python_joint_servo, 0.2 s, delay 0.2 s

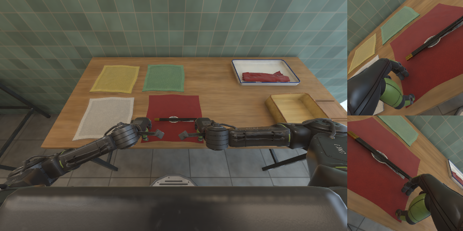R joints 54 44 -94 134 14 -90 92, 350 -121 24, 0 -1 -100, 100 -1 0, 43, tips 15 18 125, 24 76 125, 7 76 125, -10 41 66, -22 39 59. L joints 23 42 -58 134 9 -89 68, 351 126 25, -2 -4 -100, -100 1 2, 44, tips 15 -17 124, 24 -76 125, 6 -76 125, -10 -40 66, -21 -39 59. Torso joints 450. Base. Head 0 57. Camera 92 0 585, 54 0 -84, 0 -100 0
right.servo_j([0.943, 0.768, -1.637, 2.332, 0.251, -1.566, 1.613])
right.gripper.move(0.043)
right.move_thumb(0.015, 0.018, 0.125)
right.move_index(0.024, 0.076, 0.125)
right.move_middle(0.007, 0.076, 0.125)
right.move_ring(-0.010, 0.041, 0.066)
right.move_little(-0.022, 0.039, 0.059)
left.servo_j([0.393, 0.726, -1.018, 2.339, 0.151, -1.561, 1.182])
left.gripper.move(0.044)
left.move_thumb(0.015, -0.017, 0.124)
left.move_index(0.024, -0.076, 0.125)
left.move_middle(0.006, -0.076, 0.125)
left.move_ring(-0.010, -0.040, 0.066)
left.move_little(-0.021, -0.039, 0.059)
torso.move(0.450)
base.move(0.000, 0.000, 0.000)
head.move(-0.002, 0.999)

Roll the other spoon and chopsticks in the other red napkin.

right.servo_j([0.931, 0.763, -1.645, 2.316, 0.234, -1.555, 1.616])
right.gripper.move(0.042)
right.move_thumb(0.015, 0.018, 0.124)
right.move_middle(0.007, 0.075, 0.125)
right.move_ring(-0.010, 0.040, 0.065)
right.move_little(-0.021, 0.039, 0.060)
left.servo_j([0.394, 0.732, -1.036, 2.328, 0.140, -1.543, 1.195])
left.move_thumb(0.015, -0.018, 0.124)
left.move_index(0.024, -0.077, 0.125)
